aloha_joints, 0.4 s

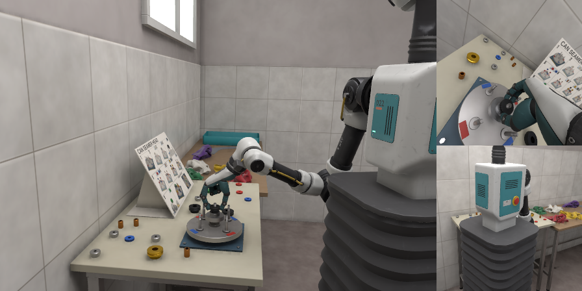R joints -2 20 120 4 -83 29, 417 -336 958, 1 1 -100, 93 -36 0, 29, tips 15 25 124, 24 69 126, 6 69 125, -10 42 57, -22 42 51. Torso joints 451. Base. Camera 570 703 1379, -15 -97 -20, -99 15 2
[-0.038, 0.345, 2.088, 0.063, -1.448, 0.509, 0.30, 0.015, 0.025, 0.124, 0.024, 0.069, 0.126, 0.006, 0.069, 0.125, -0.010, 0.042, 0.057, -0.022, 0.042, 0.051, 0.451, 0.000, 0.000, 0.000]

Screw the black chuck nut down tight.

[0.029, 0.210, 2.039, -0.180, -1.556, 0.652, 0.16, 0.015, 0.025, 0.124, 0.024, 0.069, 0.125, 0.006, 0.069, 0.125, -0.010, 0.043, 0.056, -0.021, 0.042, 0.051, 0.451, 0.000, 0.000, -0.001]
